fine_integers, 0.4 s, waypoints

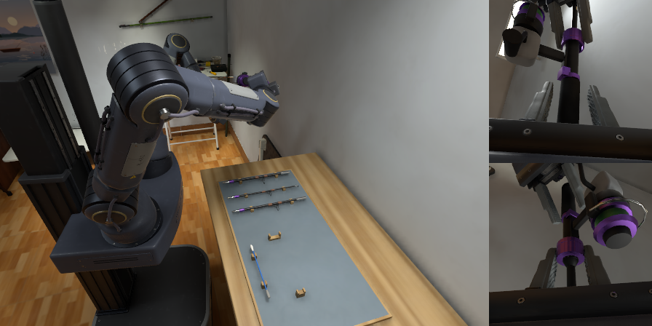R 462 115 335, 21 97 -11, -41 19 90, 33. L 441 203 306, 53 -49 70, 80 0 -60, 44. Base. Camera 303 -698 636, 10 80 -59, 99 -11 1
46241,11518,33526,-2400,20429,17485,3320,44084,20297,30620,-1163,8990,-16402,4403,0,0,0

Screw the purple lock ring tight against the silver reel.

46237,11498,33577,-2362,20416,17526,0,44054,20265,30634,-7272,13036,-18916,4403,-3,-5,-1
